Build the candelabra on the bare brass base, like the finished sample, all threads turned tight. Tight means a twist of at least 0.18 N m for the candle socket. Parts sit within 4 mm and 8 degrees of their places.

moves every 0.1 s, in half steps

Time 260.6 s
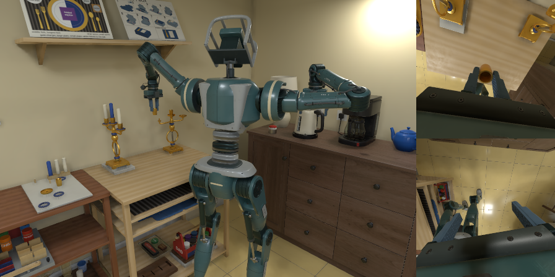C516 R637575603501600499585499447110e652545535 L419583693500600500572500569029e428496626

B560473451
B556474455
B551476459
B545479463
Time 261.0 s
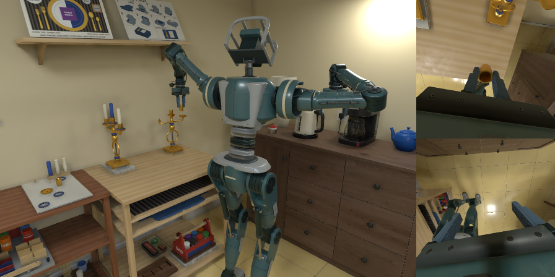C516 R661575603500600499577499436110e667545532 L457583721500600500581500559029e457496653

B539483468
B532487474
B525490480
B517493486
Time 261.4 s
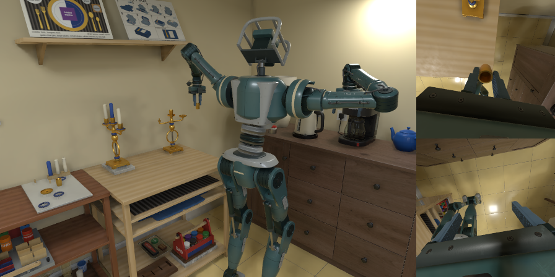C516 R675575600500600499572499430110e675545530 L482583735500600500585500552029e475496667

B509496493
hold
hold
hold
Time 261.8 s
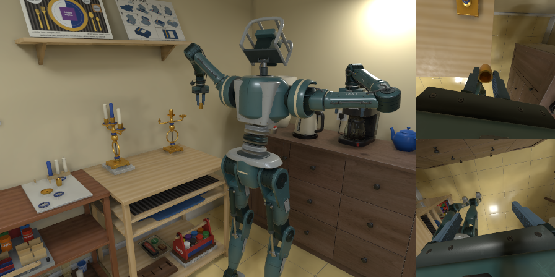C516 R677574600500600499571499429110e676545529 L485583737500600500586500551029e478496669

hold
hold
hold
hold
